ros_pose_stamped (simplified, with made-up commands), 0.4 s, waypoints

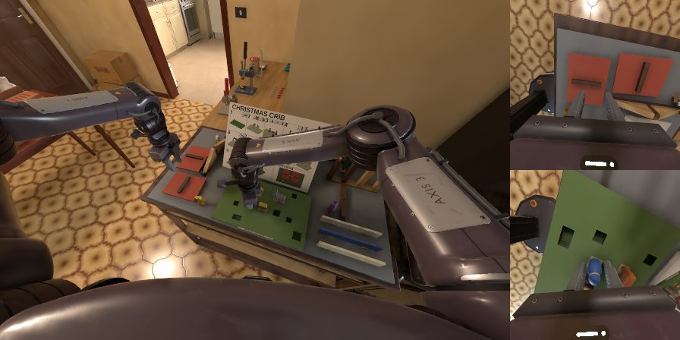R 443 55 57, 0 -1 -100, 97 25 0, 33. L 544 361 143, 0 -1 -100, 99 -17 0, 36. Base. Head 4 52. Camera 132 9 674, 61 4 -79, 7 -100 0
right_pose: {position: {x: 0.4434, y: 0.0554, z: 0.0568}, orientation: {x: 0.612, y: 0.791, z: -0.002, w: 0.004}}
right_gripper: {position: 0.0335}
left_pose: {position: {x: 0.5440, y: 0.3606, z: 0.1429}, orientation: {x: 0.765, y: 0.645, z: -0.002, w: 0.001}}
left_gripper: {position: 0.0364}
base: {forward: 0.0000, left: 0.0000, turn_left: 0.000}
head: {pan: 0.074, tilt: 0.911}

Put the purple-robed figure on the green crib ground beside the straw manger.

right_pose: {position: {x: 0.4423, y: 0.0544, z: 0.0961}, orientation: {x: 0.612, y: 0.791, z: -0.002, w: 0.004}}
left_pose: {position: {x: 0.5437, y: 0.3606, z: 0.1431}, orientation: {x: 0.765, y: 0.645, z: -0.002, w: 0.001}}
base: {forward: -0.0001, left: 0.0000, turn_left: 0.000}
